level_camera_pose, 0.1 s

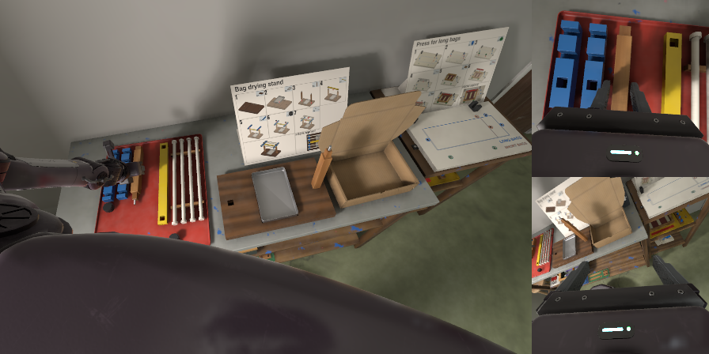R 580 402 33, -21 64 74, 96 26 5, 110. L -490 777 477, -11 82 56, 98 0 19, 35. Base. Head 17 60. Camera 806, 0 87 50, 100 0 0
R645600258479564574596526505110 L377694369489582556598500519035 B500500500 E500500

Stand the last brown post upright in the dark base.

L377696370489582556598500519035
